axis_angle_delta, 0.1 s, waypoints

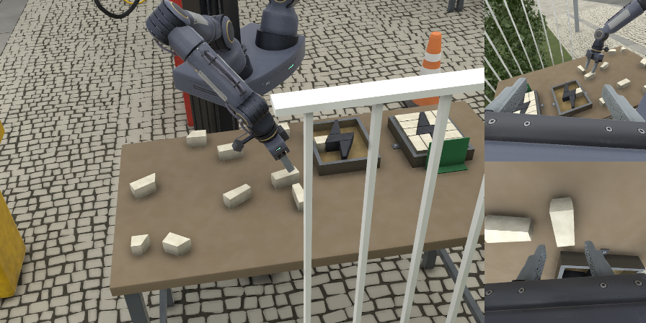R 449 -374 82, 20 35 -91, -86 51 1, 56. L 318 142 433, 48 -83 -28, -88 -43 -22, 110. Base. Camera 1172 -1388 1052, -52 60 -61, 79 61 -7

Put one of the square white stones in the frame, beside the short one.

right position: 0.0 0.0 -1.5
left position: 0.0 0.0 0.0; rotation: -0.60 -0.80 -0.02 0.1
base: 0.1 0.0 0.0
